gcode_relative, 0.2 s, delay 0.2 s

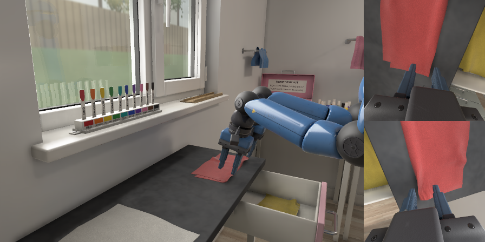R 516 -165 824, 22 0 -98, 98 0 22, 35. L 517 16 825, 23 0 -97, -97 1 -23, 35. Base. Camera 260 771 1163, 48 -84 -23, -87 -50 0

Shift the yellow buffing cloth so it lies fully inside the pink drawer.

T1 G91 G1 X-40.7 Y6.0 Z7.5 A0.0 B2.7 C0.0 S35.2
T2 G91 G1 X-41.2 Y4.9 Z7.2 A-0.1 B2.7 C0.0 S35.1
